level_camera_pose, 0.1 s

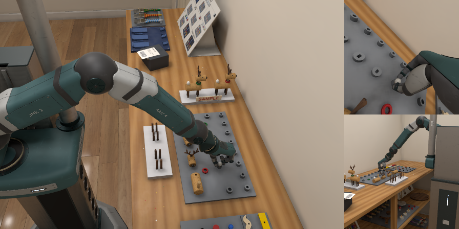R 195 851 605, 0 100 0, 99 0 16, 4, tips 15 32 124, 16 59 126, 7 43 74. Base. Camera 1707, 1 71 71, 100 -2 0
R549713401500600500599500516004t500500500i500500500m500500500 B500500500

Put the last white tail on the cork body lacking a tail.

R549713401500600500599500516000t501503499i501497498m500500497
